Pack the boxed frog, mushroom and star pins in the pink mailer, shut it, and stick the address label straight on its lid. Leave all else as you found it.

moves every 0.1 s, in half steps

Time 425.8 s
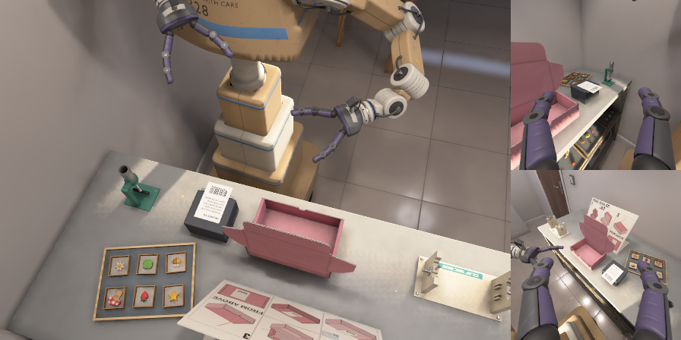C561 R455659406538550422409504458126t500426646i500574647e380602456 L516713390405507468468492594126t500575646i500426647e587695468

R498498504 L498496502
B500500503
B501501510
L500498504 B502503521
B502504531
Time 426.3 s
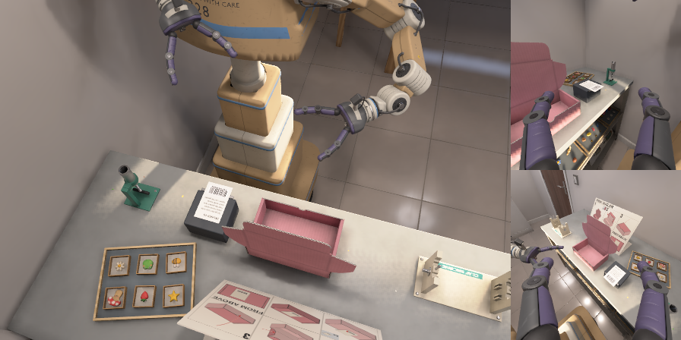C561 R458659404541550424411504454126t500426646i500574647e381602452 L520712391407507465464492593126t500575646i500426647e587695470

B503505541
B504507551
B504508561
B504509567
B505509574
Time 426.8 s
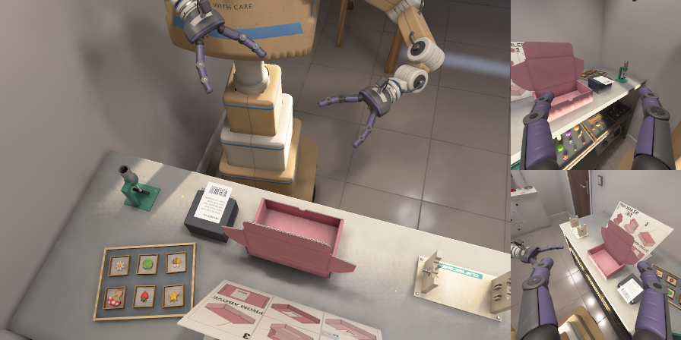C561 R477659400556550434422504437126t500426646i500574647e391602433 L541713400416507446446492584126t500575646i500426647e591695490

B505510578
B506511583
B506511586
B506511586
B505511584
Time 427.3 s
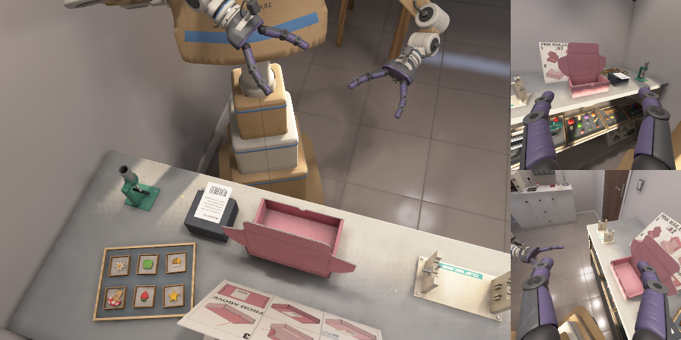C561 R506659401573550453444504417126t500426646i500574647e413602407 L566713419435507424424492564126t500575646i500426647e588695519

B505511583
B505510578
B505510575
B505509569
B505508561
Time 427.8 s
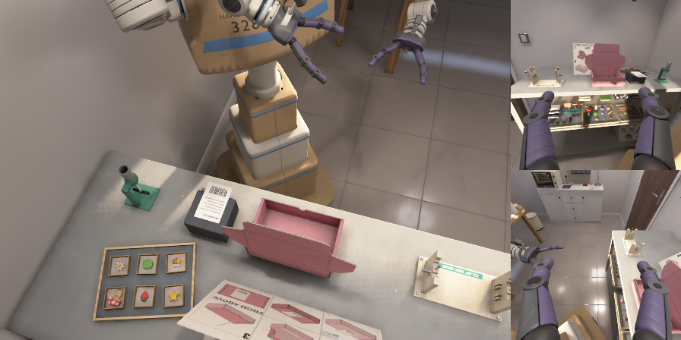C561 R530659409582550474468503405126t500426646i500574647e440602390 L584713442457507410410492542126t500575646i500426647e578695545

B504506551
B503505541
B502504531
B501503520
hold
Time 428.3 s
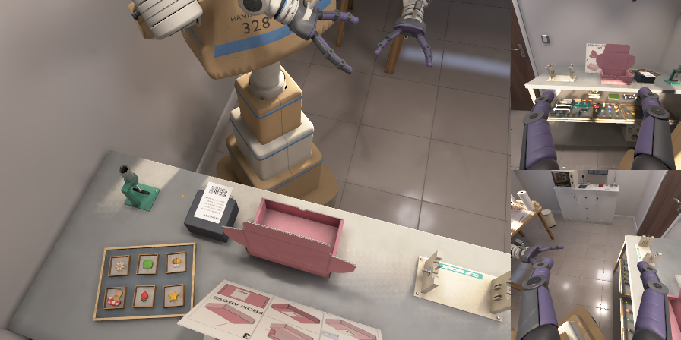C561 R540659414585550484479503402126t500426646i500574647e455602385 L589713454468507405405492531126t500575646i500426647e570695557

hold
hold
B500500500
R498506502e510520494 L498506502e502510498
R498522502e516550488 L498522502e500526498
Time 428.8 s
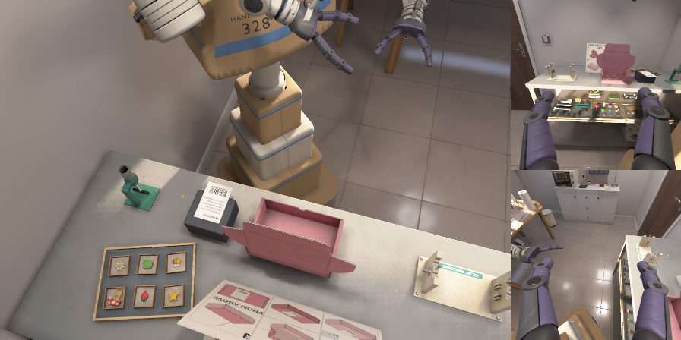C561 R540660415585550484479504402126t500426646i500574647e456603384 L589714454468507405405492531126t500575646i500426647e570695557

R498538502e520570484 L498538500e500542498
R496550500e522576485 L496548500e500548498
R496550502e522572489 L496550500e500548496
R496546502e518568492 L496546502e500546498
R496538502e512562494 L498538502e500544500
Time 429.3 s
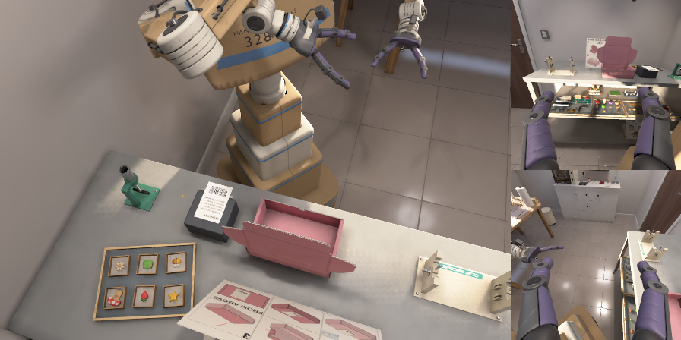C561 R540673414585550484479504402126t500426646i500574647e460621381 L589726454468507405405492531126t500575646i500426647e570707556

R496526500e506552496 L498526502e500540500
Re504530498
L496498500
hold
hold
L498498500
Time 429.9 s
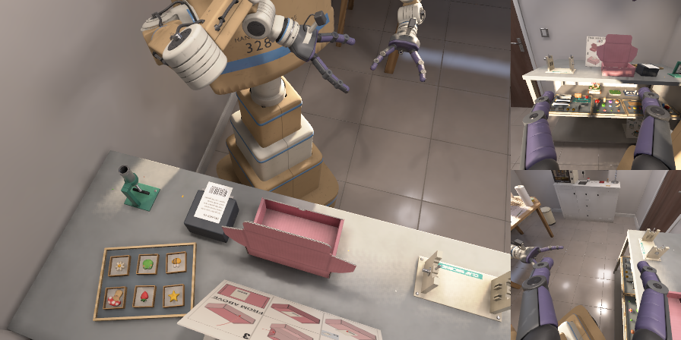C561 R540675414585550484479504402126t500426646i500574647e461628380 L589729454468507405405492531126t500575646i500426647e570712557

R490502492502500502500t500509500i500491500
R471508469506500506500t500512500i500488500e447508469
R453516441512502510500t500511500i500489500e399512450
R436520422518502512500t500508499i500490499e371536443
R428524414520502514500t500506500i500489500e365564445
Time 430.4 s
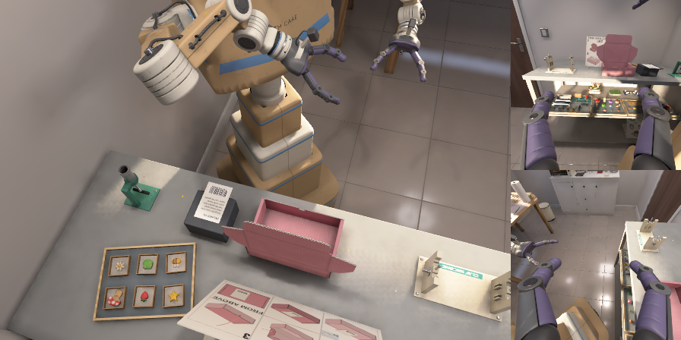C561 R532678404582556487477510403105t500439646i500560647e444631371 L589729454468507405405492531126t500575646i500426647e570712557

R426526414520502516500t500506500i500489500e369570461
R426528416520502518500t500506500i500488500
R424530416520504518500t500507500i500489500
R422532420518506518500t500507500i500490500
R418536422516508518500t500508500i500495500
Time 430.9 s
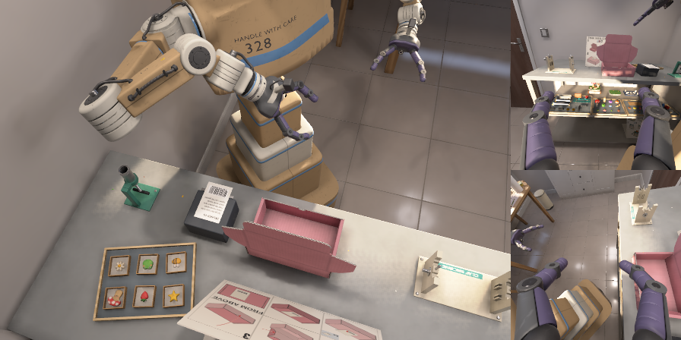C561 R513686382573569495473523407078t500449646i500543647e414647366 L589729454468507405405492531126t500575646i500426647e570712557

R416538426514508518500t500508500i500496500
R414540432512510518500t500508500
R410542436512512518500t500502500i500490499
R409544442510514516500t500498500i500499500
R407546446506518516500t500502500i500501500
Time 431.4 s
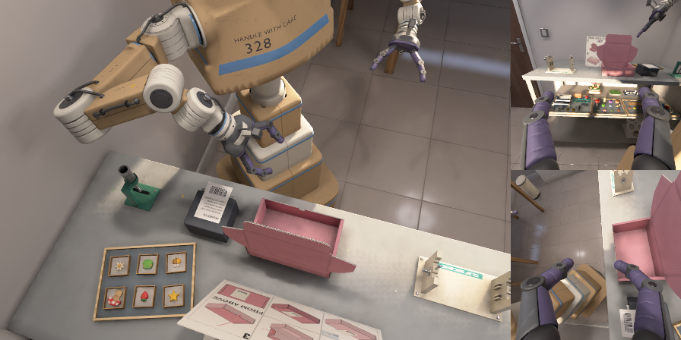C561 R491697364562578498461529413063t500456646i500536646e396654371 L589729454468507405405492531126t500575646i500426647e570712557

R407546450502520514500
R405546450500524512500
R407544452498528512500e449510535
R407544450496530510500
R411542446492534508500
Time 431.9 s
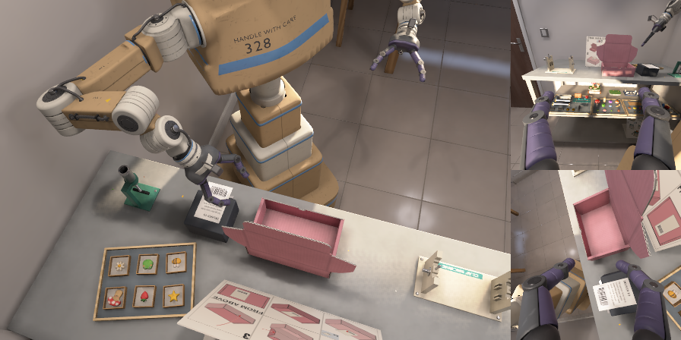C561 R467710351552584486440524424063t500459646i500539647e382659380 L589729454468507405405492531126t500575646i500426647e570712557

R413542442490536508500
R414542438490538506500
R418544434490540506500
R424546434492540506500
R428546430494540506500
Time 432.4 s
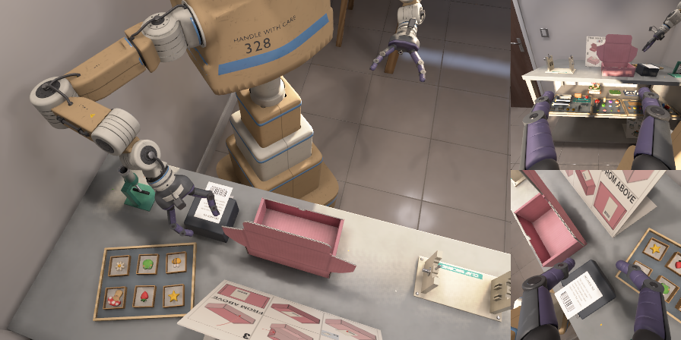C561 R445722333539585465417516446063t500459646i500539647e375662388 L589729454468507405405492531126t500575646i500426647e570712557

R430548426496542508500
R432548422496542510500
R438546420500538514500
R444546415502536516500
R448550413504534518500e561508444
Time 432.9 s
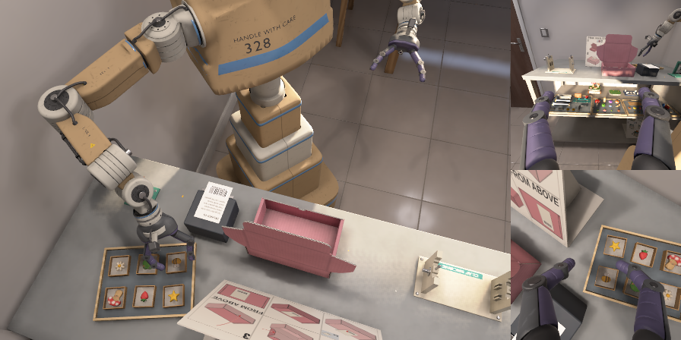C561 R428735313517588456403507477063t500459646i500539647e380665382 L589729454468507405405492531126t500575646i500426647e570712557

R460552425502528516500
R481556448500516510500
R497552474
R502528492
R504506500
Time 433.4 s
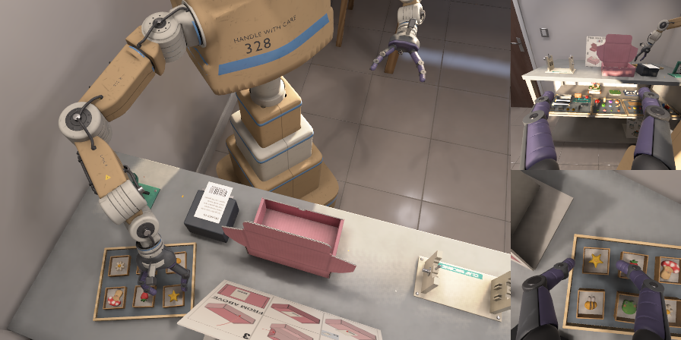C561 R422748301505590457401500490063t500459646i500539647e390669374 L589729454468507405405492531126t500575646i500426647e570712557

hold
hold
hold
hold
R502494504
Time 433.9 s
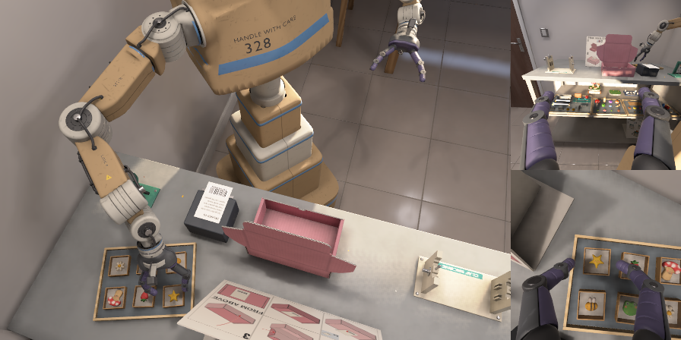C561 R422748301505590456401500490063t500459646i500539647e390669374 L589729454468507405405492531126t500575646i500426647e570712557

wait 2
R500496502
hold
R500498502t500501500
R498514502500502500500
R494534502500504500500
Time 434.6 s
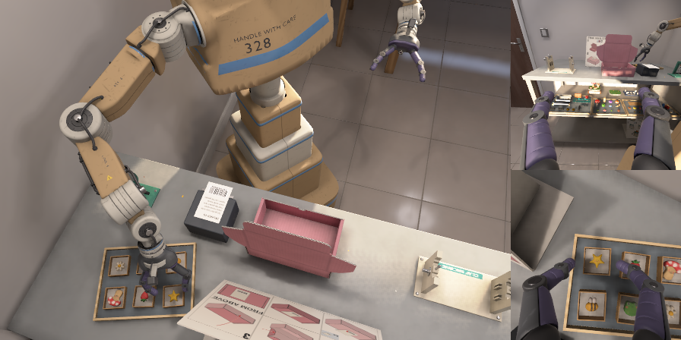C561 R422750301504590456400500490063t500460646i500539647e390669374 L589729454468507405405492531126t500575646i500426647e570712557

R494542500
R496540498500502500500
R500534498
R500530500
R500518500
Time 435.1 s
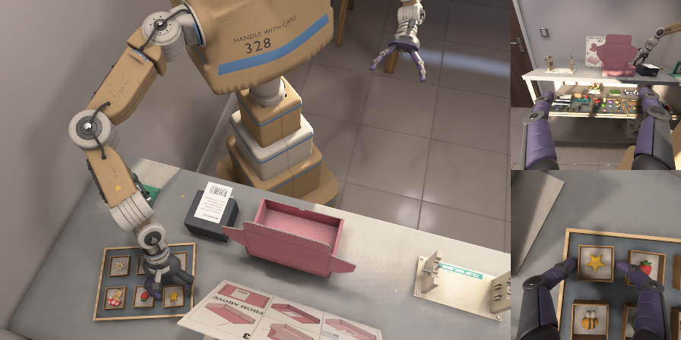C561 R421760300503590457400500492062t500460646i500539647e393674373 L589729454468507405405492531126t500575646i500426647e570712557

hold
R500498502
hold
Rt500504500i500496500
Rt500505500i500495500
hold
Rt500505500i500495500
Rt500505500i500495500
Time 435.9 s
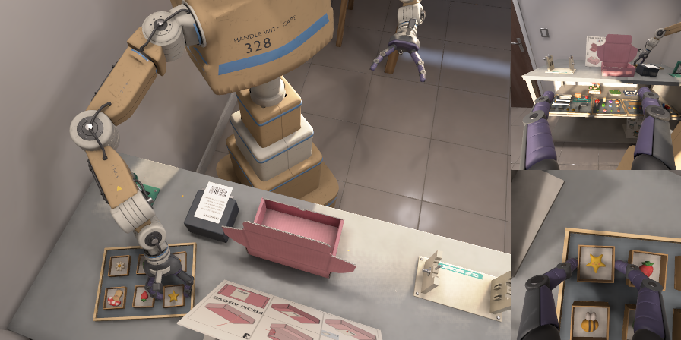C561 R422761300504590456400500492054t500465646i500536647e393674373 L589729454468507405405492531126t500575646i500426647e570712557

Rt500505500i500495500
Rt500502499i500497499
Rt500508498i500488498
Rt500514496i500480495
Rt500517496i500476494
R500496502
R500480502i500475494
R500460504
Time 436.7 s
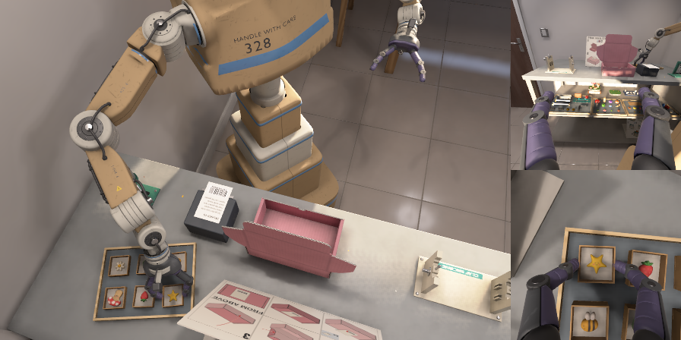C561 R421760300503590456400500492050t500468646i500534646e393674373 L589729454468507405405492531126t500575646i500426647e570712557

R506432518500498500500
R515416540500494500500
R532420561500488500500
R548438581502480500500
R560456591502476500500
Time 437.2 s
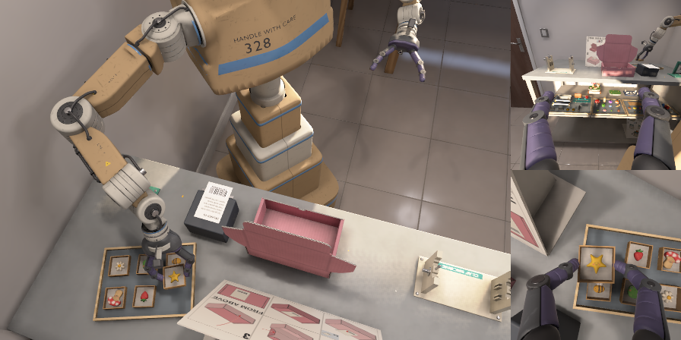C561 R427743311507590456401500484049t500468646i500534646e385667378 L589729454468507405405492531126t500575646i500426647e570712557

R560462593502476500500
R562466594502474500500
R564470594502474500500
R570478590504472498500
R578486588504470498500e524490481
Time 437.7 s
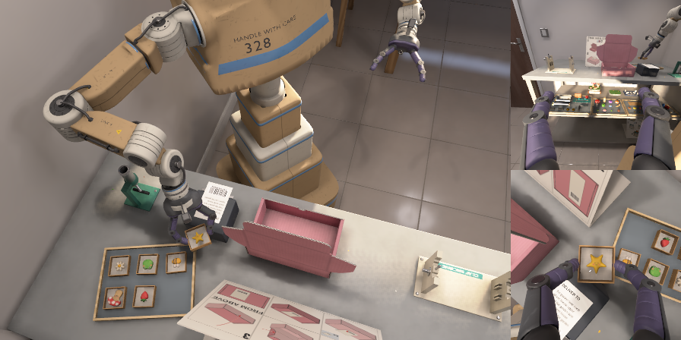C561 R444735334517590459407500462049t500468646i500534646e383665380 L589729454468507405405492531126t500575646i500426647e570712557

R588494574504470498500
R597496560502470498500
R607498537502472498500e575490452
R613498519500474498500e585486450
R614496499500476500500
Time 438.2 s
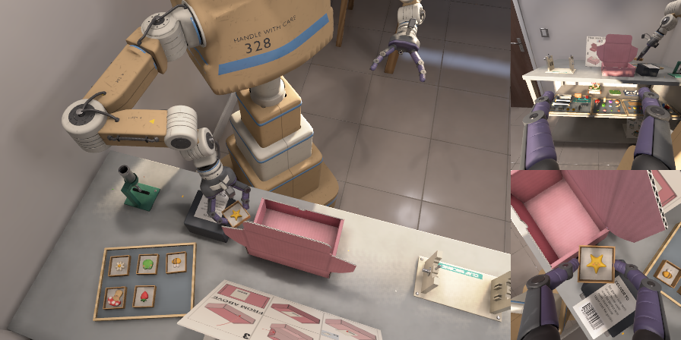C561 R466735347526590465418501442049t500468646i500534646e399663369 L589729454468507405405492531126t500575646i500426647e570712557

R610496489500476500500
R612496481498478498500
R609496475496478498500
R609496469496478498500
R609496463498480496500
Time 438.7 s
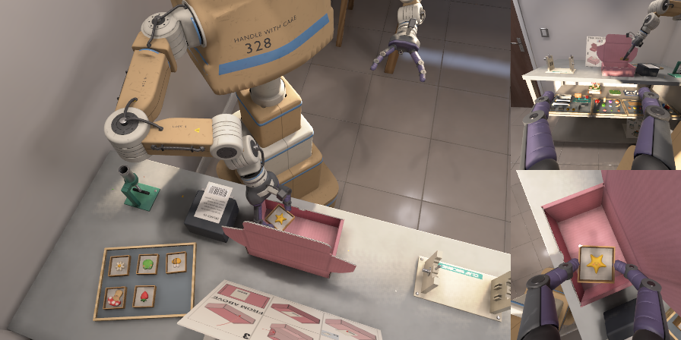C561 R498735342533590471433501426049t500468646i500534646e423663363 L589729454468507405405492531126t500575646i500426647e570712557

R605500457496480496500
R601502452494480496500
R573518460496484496500
R541536475496490498500
R514532490
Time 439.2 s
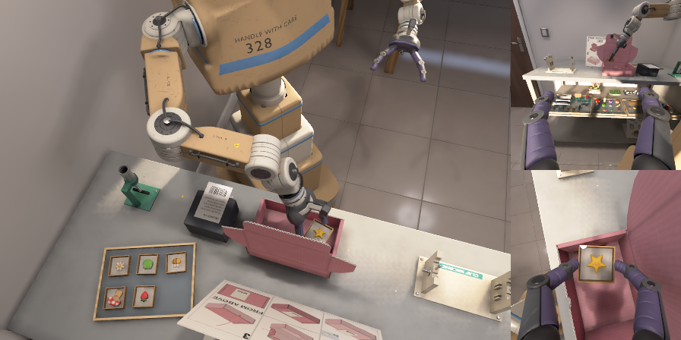C561 R520739332538589475444500417049t500468646i500534646e442666364 L590729454468507405405492531126t500575646i500426647e570712557

R500512496498500498500
R496500500
hold
hold
hold
R496498500
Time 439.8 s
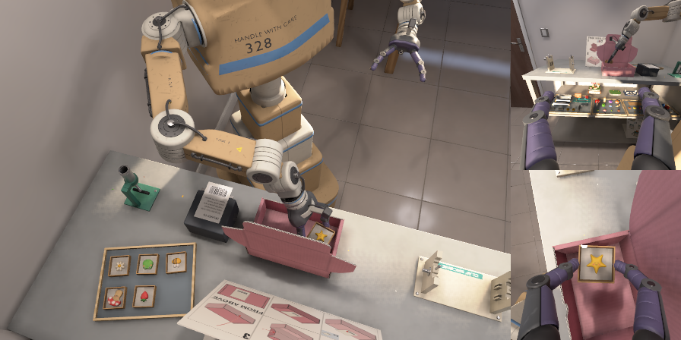C561 R521741332539588474445500417049t500468646i500534646e442667364 L589729454468507405405492531126t500575646i500426647e570712557

R494498500
R492498500
hold
hold
R498500502
R496514502
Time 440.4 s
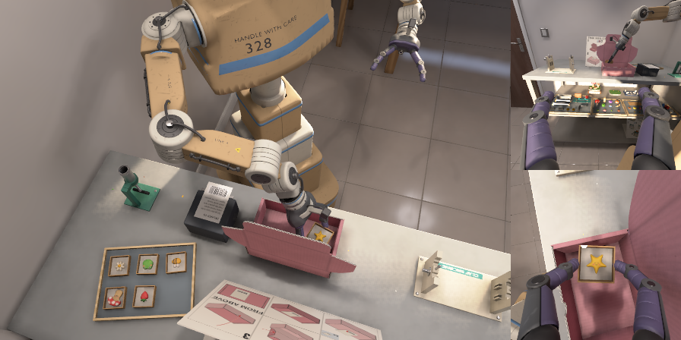C561 R520741332539588474445500417049t500468646i500534646e442667364 L589729454468507405405492531126t500575646i500426647e570712557

R494532502500502500500
R494554500
R496566500
R498566502
R498556502e512524506
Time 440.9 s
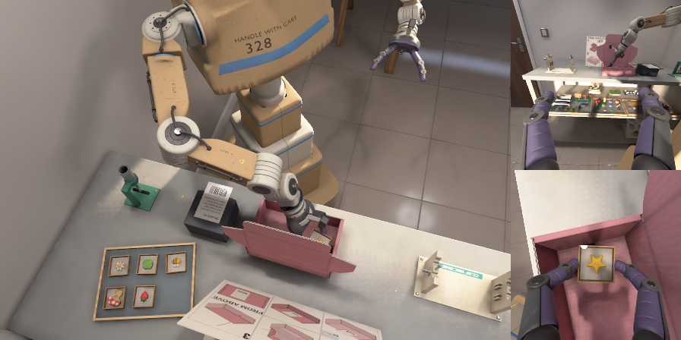C561 R520755332538589474444500417049t500468646i500534646e443675365 L589729454468507405405492531126t500575646i500426647e570712557

R498538502e512510504
R498522500e504506504
R498510502500500498500e504504502
hold
hold
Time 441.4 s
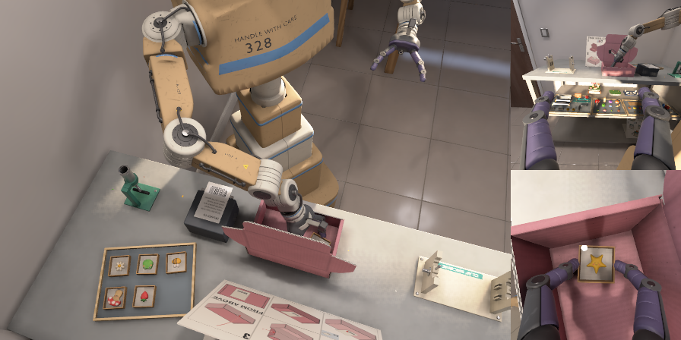C561 R520761332539588474444500417049t500468646i500534646e445676365 L589729454468507405405492531126t500575646i500426647e570711557

hold
R496494500t500508499i500487498
R496490500t500501500i500499500
R496474500t500498500i500502500
R498454502t500496500i500504500
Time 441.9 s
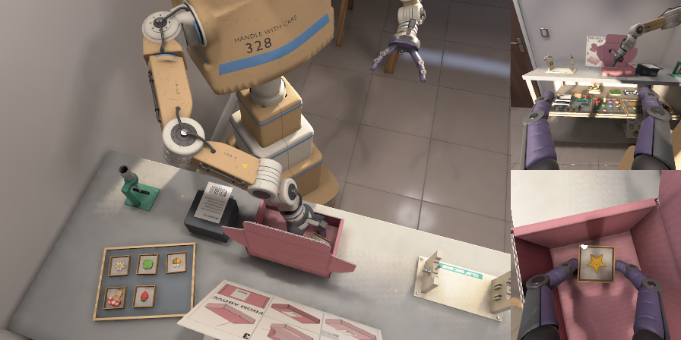C561 R520760332539588473444500417053t500466646i500536646e444675365 L589729454468507405405492531126t500575646i500426647e570711557

R498422502i500503500
R490402506500502500500
R462410519502506500500t500498500i500501500
R433434536504510502500t500498500
R407460548504514502500
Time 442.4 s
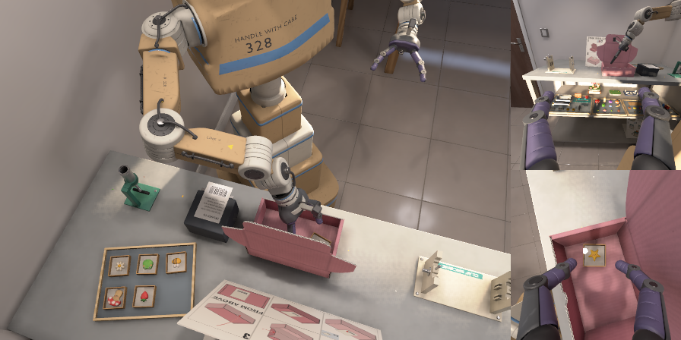C561 R513740335538588473441501419059t500462646i500538646e435664363 L589729454468507405405492531126t500575646i500426647e570711557

R395478551504516502500
R391492545504518500500
R387494539506520500500
R385496531506520502500
R385496523504520502500
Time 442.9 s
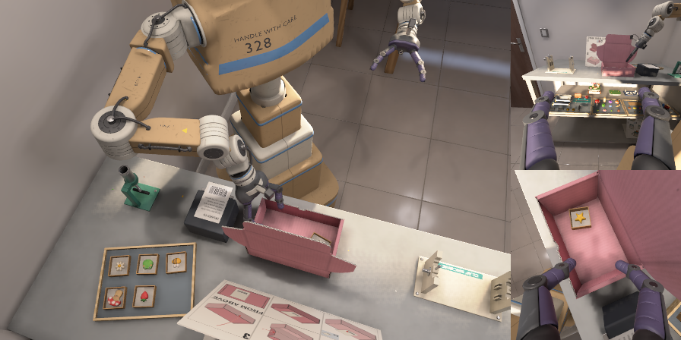C561 R489737345534589470430503429060t500461646i500538646e411662365 L589729454468507405405492531126t500575646i500426647e570711557

R382498509504522502500
R386498493504522502500
R387498477502522504500
R391498465500522504500
R393498455500524504500
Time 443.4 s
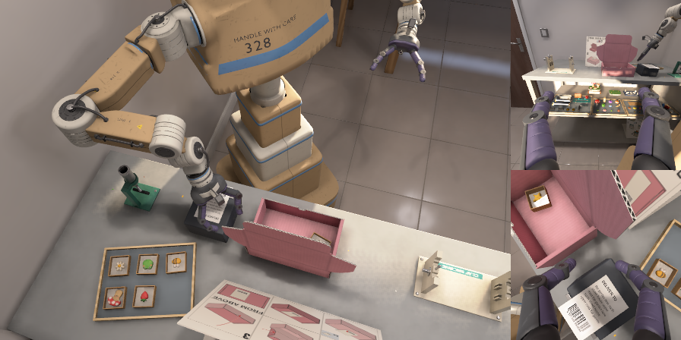C561 R457737342526590465417502445060t500461646i500538646e388663376 L589729454468507405405492531126t500575646i500426647e570712557

R395500451500524502500
R397502449500522502500
R399502448500522502500
R399502448500522502500
R399502448498522502500
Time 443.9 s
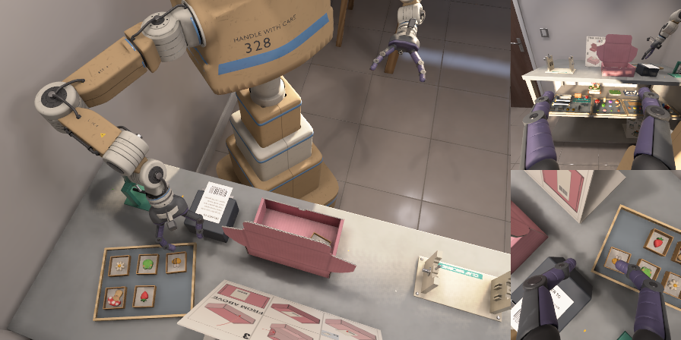C561 R431738328518591461407502462060t500461646i500538646e376664386 L589729454468507405405492531126t500575646i500426647e570712556

R397502453498522502500
R399504454498522502500
R397502455498522502500
R395502457498520502500
R395500461498520500500
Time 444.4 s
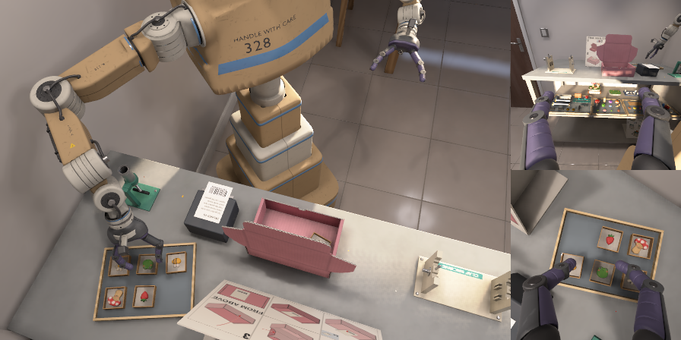C561 R404739315509590458402501480060t500461646i500538646e373664390 L589729454468507405405492531126t500575646i500426647e570712556

R393500463498522500500
R393506463498522502500
R405516464498518502500
R439534471496512502500
R472546481
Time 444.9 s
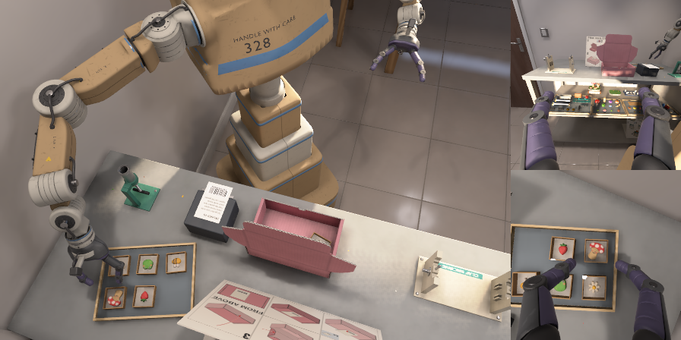C561 R380743305503590457400501496060t500461646i500538646e374665388 L589729454468507405405492531126t500575646i500426647e570712556

R496536490498502502500
R502512498
hold
hold
hold
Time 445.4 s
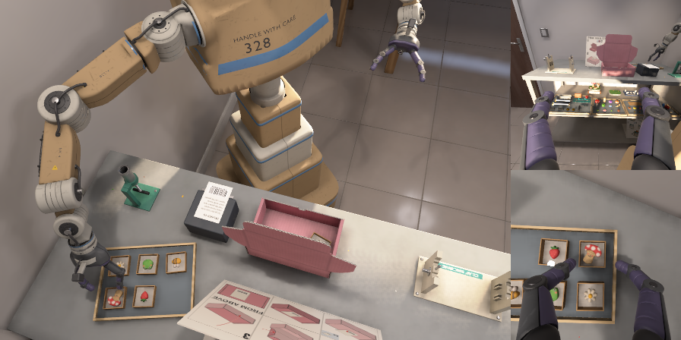C561 R379748304502590456400500497060t500461646i500538646e376667386 L589729454468507405405492531126t500575646i500426647e570712556

hold
R506496504
hold
hold
hold
R506516492500498500500
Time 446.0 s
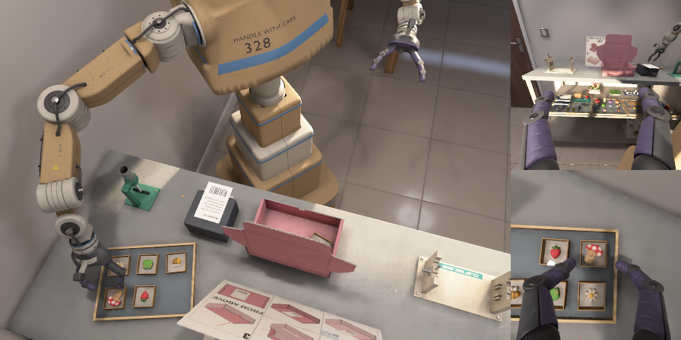C561 R379748304501590456400500497060t500461646i500538646e376667386 L589729454468507405405492531126t500575646i500426647e570712556

R508534482
R507542478500498500500
R506536486
R504534492
R500530498
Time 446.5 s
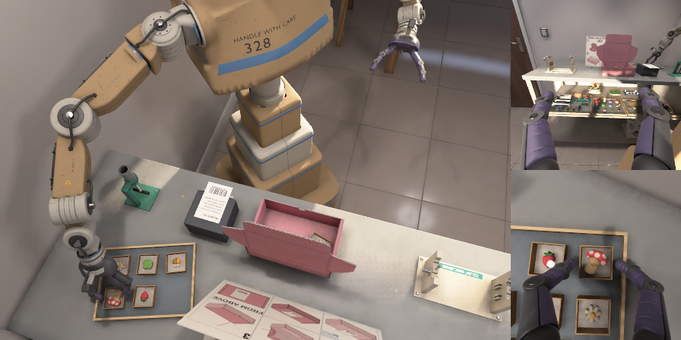C561 R381758300502590456400500495060t500461646i500538646e382672381 L589729453468507405405492531126t500575646i500426647e570712556

R500518500
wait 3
Rt500505500i500495500
hold
hold
Rt500505500
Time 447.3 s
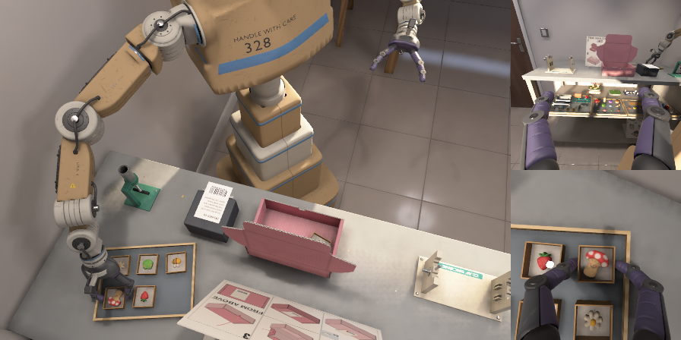C561 R381760299502590456400500495056t500465646i500537646e384673380 L589729454468507405405492531126t500575646i500426647e570712556

Rt500505500i500495500
Rt500505500i500500501
Rt500505500
Rt500501500i500498500
Rt500506498i500489498
Rt500512497i500480496
Rt500517496i500475494
hold
R500488504t500516496i500476494
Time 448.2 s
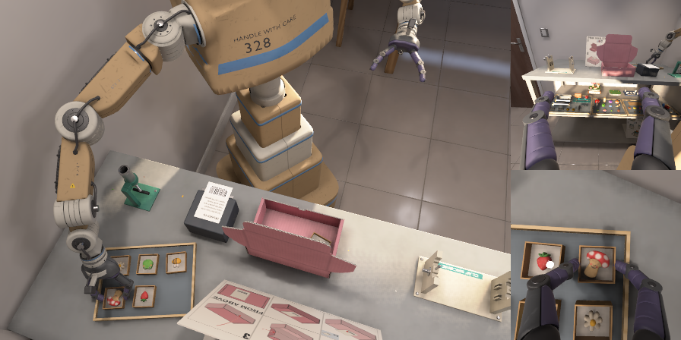C561 R381761299502590456400500496050t500468646i500535646e384673380 L589729454468507405405492531126t500575646i500426647e570712556

R500468504
R508440512500496500500i500476494
R525420527500494500500
R551422541500488500500
R577446550502482498500
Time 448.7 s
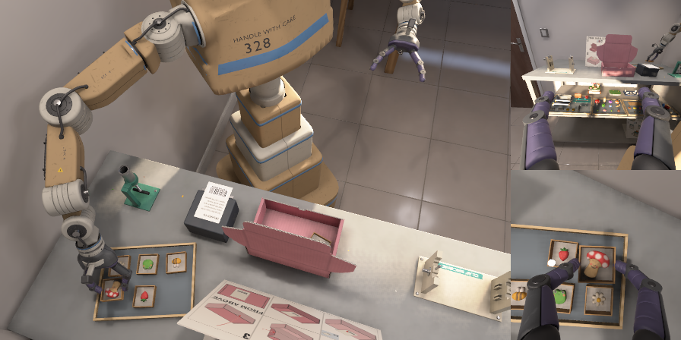C561 R386747304504590456400500491050t500468646i500535646e376667386 L589728454468507405405492531126t500575646i500426647e570711557

R595464554502476498500
R603474557502474498500
R601474560500474500500
R602474564500474498500
R600474566502474498500
